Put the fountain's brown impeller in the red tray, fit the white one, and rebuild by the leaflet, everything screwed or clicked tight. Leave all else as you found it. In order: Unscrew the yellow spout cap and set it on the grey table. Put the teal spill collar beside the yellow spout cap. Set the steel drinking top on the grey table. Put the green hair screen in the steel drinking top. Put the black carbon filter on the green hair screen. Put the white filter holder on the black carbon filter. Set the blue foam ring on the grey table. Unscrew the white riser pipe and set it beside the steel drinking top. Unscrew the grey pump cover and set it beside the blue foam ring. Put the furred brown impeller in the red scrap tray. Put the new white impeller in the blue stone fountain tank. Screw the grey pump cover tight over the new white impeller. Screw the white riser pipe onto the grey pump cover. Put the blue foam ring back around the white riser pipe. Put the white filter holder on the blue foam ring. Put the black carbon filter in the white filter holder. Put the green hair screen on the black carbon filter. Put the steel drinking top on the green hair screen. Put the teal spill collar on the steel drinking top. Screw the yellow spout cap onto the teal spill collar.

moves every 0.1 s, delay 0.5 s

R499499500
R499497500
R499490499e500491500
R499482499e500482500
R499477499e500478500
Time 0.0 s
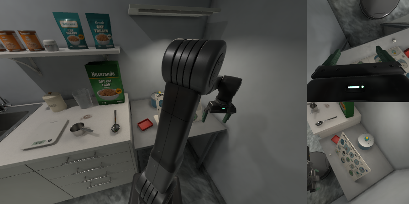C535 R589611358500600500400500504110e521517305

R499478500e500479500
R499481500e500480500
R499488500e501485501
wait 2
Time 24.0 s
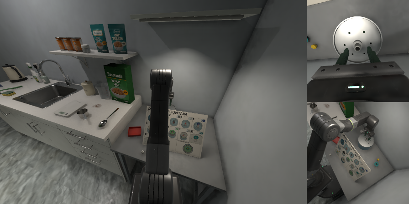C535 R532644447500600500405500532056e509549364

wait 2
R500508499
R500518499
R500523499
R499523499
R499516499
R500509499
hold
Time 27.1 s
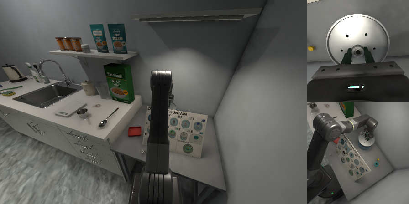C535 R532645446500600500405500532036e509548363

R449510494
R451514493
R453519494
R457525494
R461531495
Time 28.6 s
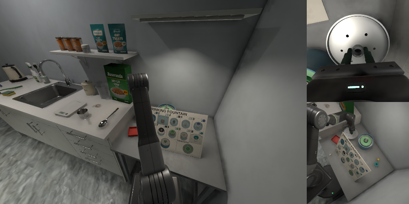C535 R478673440501600500405501532036e481557368

hold
R501502499
R501506499
R500506499
R500504499500500500516
hold
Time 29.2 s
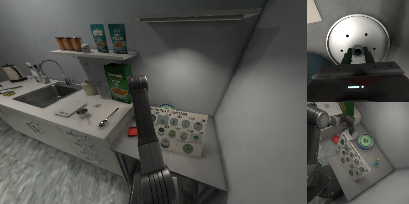C535 R477676440500600500405500532036e480558369

hold
hold
hold
hold
R501490499
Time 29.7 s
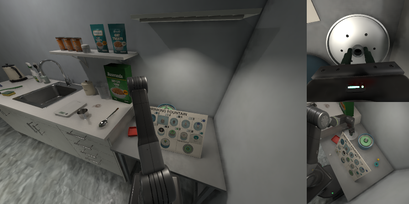C535 R477679441500600500405500532051e480560370

R502479500501500500524
R511468500
R521461501
R529460503
R535464503
R539468503
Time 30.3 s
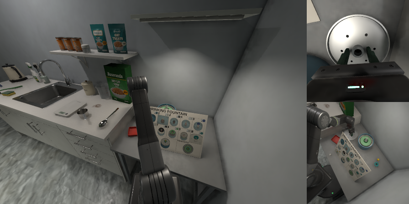C535 R478676440500600500405500532052e481557368

R542470504
R543473504
R545476503
R546480504
R547485504
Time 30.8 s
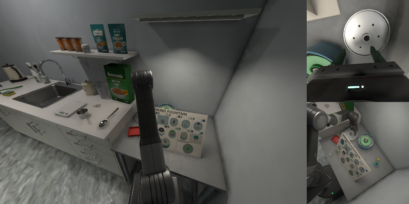C535 R494655442500600501405500532076e491548363

R546491504
R541496504
R528502502
R514507500
R505505500
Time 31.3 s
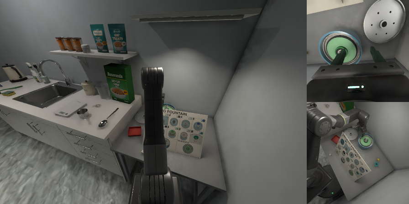C535 R519643445500600500405500532076e503546362

hold
R499499499
hold
hold
hold
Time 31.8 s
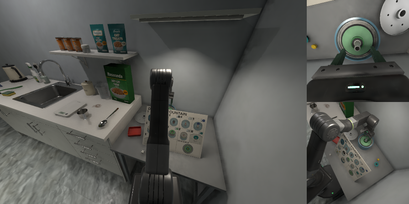C535 R532644446500600500405500532076e510549364

R500506499
R500514499
R500524499
R500530499
R499526499
R499519499500500500500
R500512499
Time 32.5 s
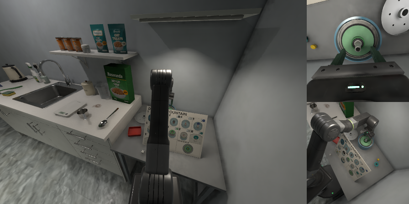C535 R532648447500600500405500532076e510550365

R500506499
R500502499
hold
R500499499500500500460
R500499499500500500460
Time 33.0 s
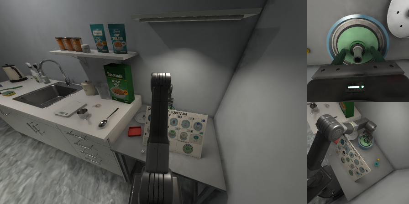C535 R532660447500600500405500532076e510555369

R500499499500500500460
hold
R500499499500500500460
R499499499500500500490
R499499499500500500490
R500499499500500500490
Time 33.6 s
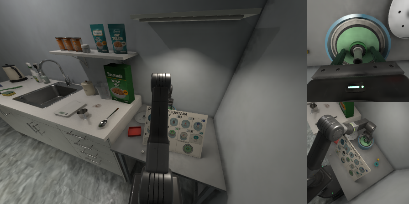C535 R532661447500600500405500532066e510555370

hold
hold
hold
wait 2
R499489499
R499477499
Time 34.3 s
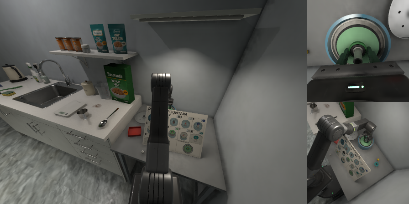C535 R532661447500600500405500532055e510555370

R500463499
R498454499
R487461498
R473475496
R459489495
R450499494
R448508494
R450515494
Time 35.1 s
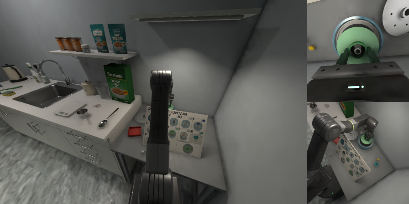C535 R530643446500600500405500532055e508548363

R452521494
R454526494
R458531495
R463535495
R469538495
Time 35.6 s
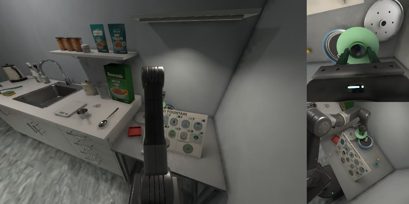C535 R507642444501600500405501532055e496545360

R475536496
R484528498
R493518499
R499508499
hold
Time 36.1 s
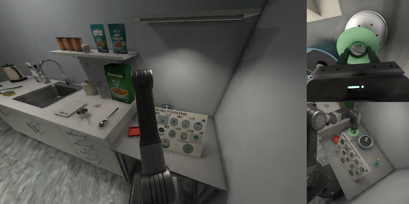C535 R482662441501600500405501532055e484551364

hold
hold
R500499499
R500500499
R500504499
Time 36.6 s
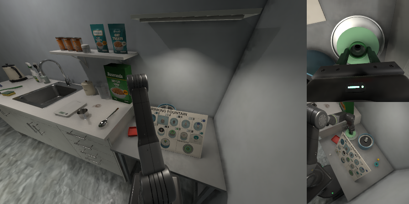C535 R477671441500600500405500532055e481556367

R501509499
R501512499
R501513499
R500510499
R500506499500500500517
hold
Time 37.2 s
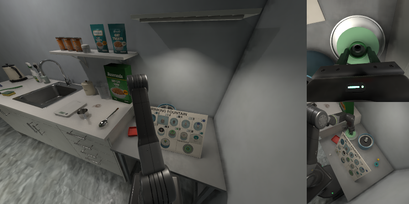C535 R477673441500600500405500532055e481557368

hold
hold
hold
hold
R501490499
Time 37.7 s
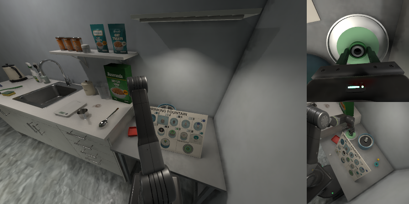C535 R477678441500600500405500532056e480559370

R503480499501500500492
R512469500
R522462501
R530461503
R536465503
R539468503
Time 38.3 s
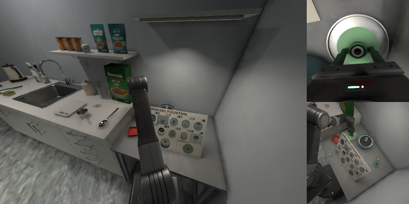C535 R478676441500600500405501532072e481557368

R541470504
R543473504
R544477503
R546481504
R547485504
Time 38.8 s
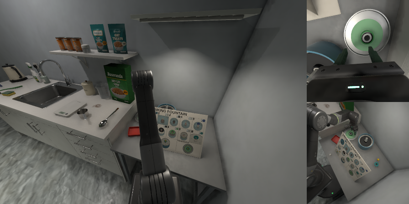C535 R492656442500600501405500532064e491548363

R545491504
R540496503
R527503502
R514507501
R505505500
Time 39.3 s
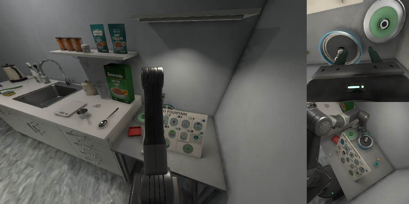C535 R519643445500600500405500532064e503546362

R501501499500500500500
hold
hold
R499506499
R499515499
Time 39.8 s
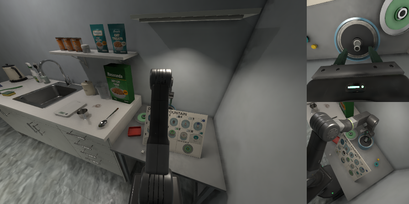C535 R532644447500600500405500532064e509549364

R500525499
R500530499
R500527499
R499520499
R499513499
R500507499
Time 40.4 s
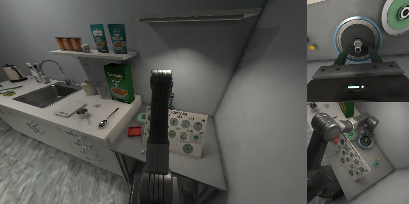C535 R532649447500600500405500532064e510551366

hold
R500500499
R500499499500500500460
R500499499500500500460
R500499499500500500460
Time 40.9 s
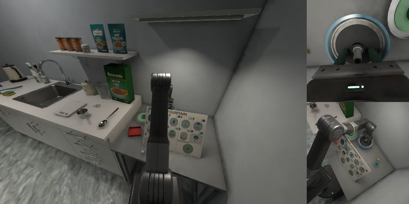C535 R532661447500600500405500532064e510555370

R499499499500500500460
R499499499500500500490
R500499499500500500490
R500499499500500500490
hold
hold
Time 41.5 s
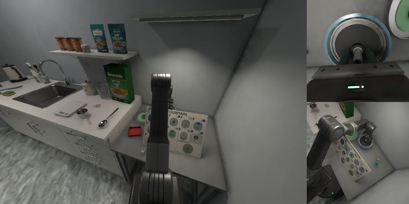C535 R532662447500600500405500532043e510555370

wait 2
R500489499
R500476499
R500460499
R498451499
R488457498
R476471497
R462485496
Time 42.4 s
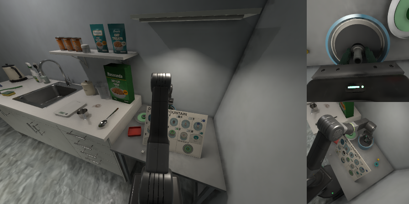C535 R532655446500600500405500532043e510553368

R450496494
R446505493
R447512493
R450519494
R453525494
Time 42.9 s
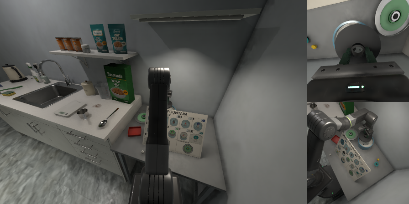C535 R519638445500600500405500532043e504545361

R457532494
R462537495
R469540496
R476539496
R485530497
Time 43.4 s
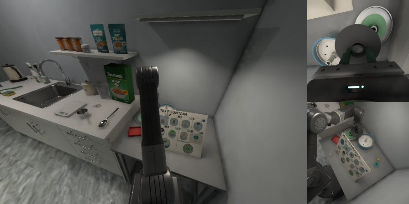C535 R494647443500600500405501532043e491545360

R494519498
R499508499
hold
hold
hold
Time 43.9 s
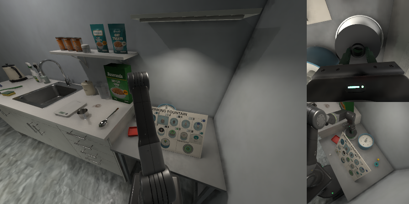C535 R478669441500600500405500532043e482554366

R500499499
R500501499
R501505499
R501506499
R501505499
R500502499500500500517
R500501499
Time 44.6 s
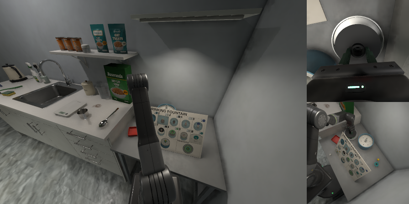C535 R477670441500600500405500532043e481555367

hold
hold
hold
hold
hold
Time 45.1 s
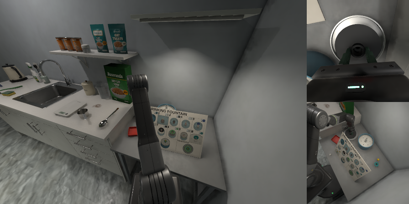C535 R477672441500600500405500532043e481556368

hold
R501488499
R505477500500500500490
R518469501
R532467502
R542468504
R547471504
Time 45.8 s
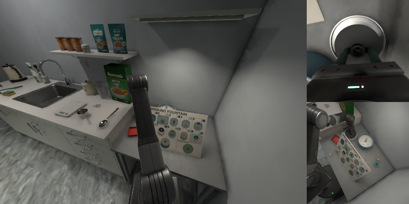C535 R477672440500600500405500532060e481556367

R549473504
R549474504
R550476504
R550480504
R550485505
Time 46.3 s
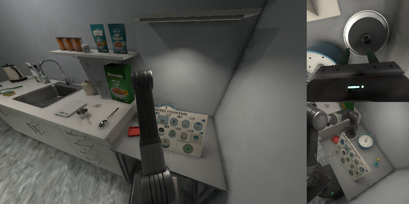C535 R492656442500600500405500532050e491548363

R546492504
R532501502
R517507501
R507505500
hold
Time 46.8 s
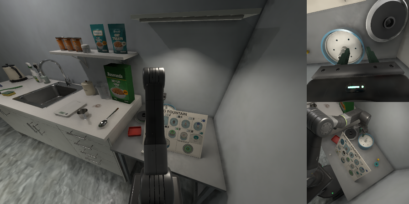C535 R520643445500600500405500532050e505547363

hold
hold
hold
hold
R499507499
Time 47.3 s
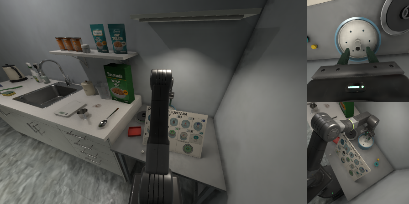C535 R532644446500600500405500532050e510549364

R499516499
R500527499
R500533499
R500530499
R500523499
R500514499
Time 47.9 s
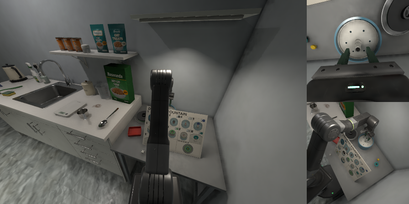C535 R532649447500600500405500532050e510550366

R500507499
R500502499
hold
hold
R499499499501500500460
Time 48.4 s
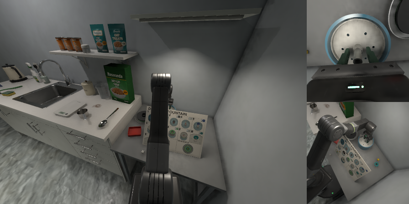C535 R532663447500600500405500532050e510556370

R499499499501500500460
R500499499500500500460
hold
R500499499500500500462
hold
hold
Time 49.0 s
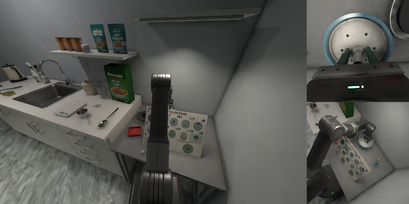C535 R532663446500600500405500532050e510556370

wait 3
R500488499
R500475499
R499460499
R498451499
R494451499
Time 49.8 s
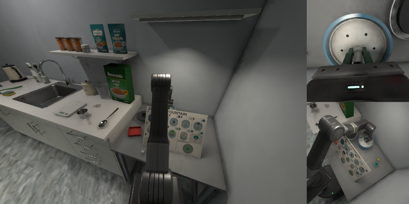C535 R532663446500600500405500532029e510556370

R487461498
R470480496
R455496494
R447505494
R446509493
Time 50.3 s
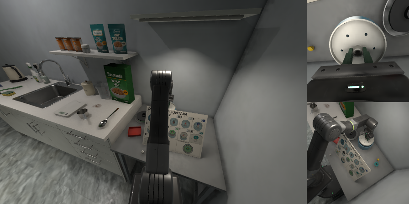C535 R532645446500600500405500532029e509548363

R448514493
R450520494
R452526494
R455530494
R463535495
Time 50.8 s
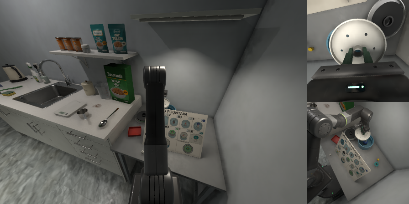C535 R510639444501600500405501532029e498544359

R471536496
R483529497
R493519498
R498508499
hold
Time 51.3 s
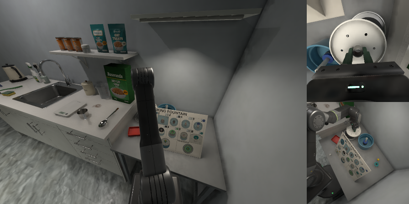C535 R482655441501600500405501532029e485548362

R501499499
hold
hold
hold
R501502499
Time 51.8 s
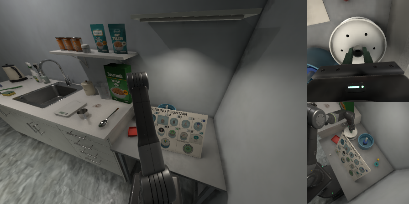C535 R477665440500600500405500532029e481553365

R501506499
R500506499
R500504499500500500517
hold
hold
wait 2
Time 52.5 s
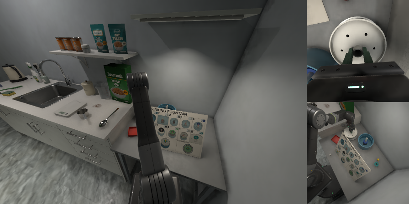C535 R477667440500600500405500532029e481554366

hold
hold
hold
R501489499
R503477500500500500528
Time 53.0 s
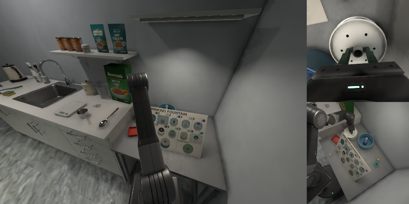C535 R477668440500600500405500532046e481554366

R515469501
R528468502
R541471504
R548477504
R551480504
R551481504
R552482505
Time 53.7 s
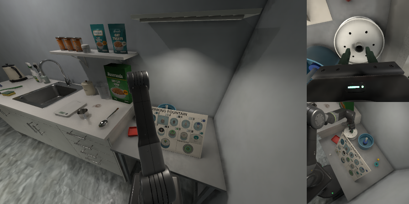C535 R484656441500600500405500532065e486549362

R552485505
R551490504
R547495504
R532502503
R517507501
